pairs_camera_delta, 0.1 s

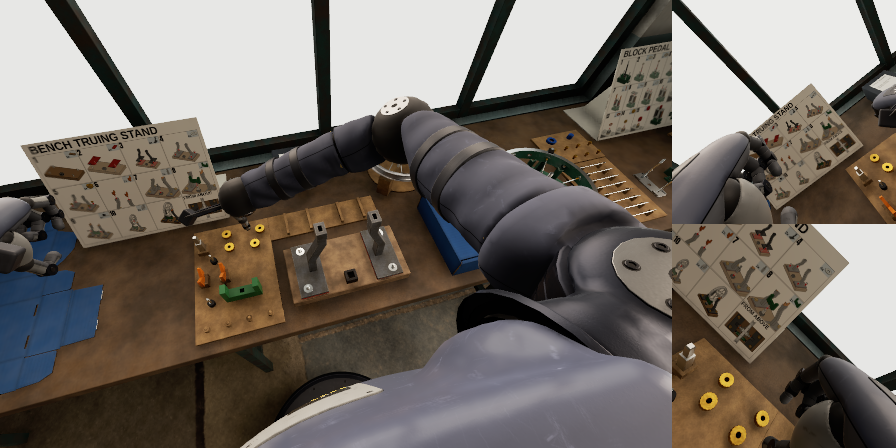R -235 -15 757, 0 55 84, -43 -76 50, 23, tips 15 20 125, 15 73 125, 6 43 74, -10 40 66, -21 39 60. L -417 29 451, -4 37 93, 20 91 -35, 21, tips 17 -22 106, 17 -72 108, 6 -43 74, -10 -40 66, -21 -39 60. Base. Head -27 57. Camera 772, 0 -55 -84

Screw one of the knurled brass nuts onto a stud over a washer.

R: position x=+1 y=+32 z=+47 rotation rx=+0.0 ry=-2.6 rz=-3.1 grip=+1 thumb thumb_x=+0 thumb_y=-1 thumb_z=-1 index index_x=+0 index_y=+0 index_z=+0 middle middle_x=+0 middle_y=+0 middle_z=+0 ring ring_x=+0 ring_y=+0 ring_z=+0 little little_x=+0 little_y=+0 little_z=+1 | L: position x=+0 y=-1 z=+0 grip=-1 thumb thumb_x=-1 thumb_y=-1 thumb_z=+0 middle middle_x=+0 middle_y=+0 middle_z=+0 little little_x=+0 little_y=+0 little_z=+0 | base forward=+0 left=+0 turn_left=+0.0 | head pan=+0.1 tilt=+0.0
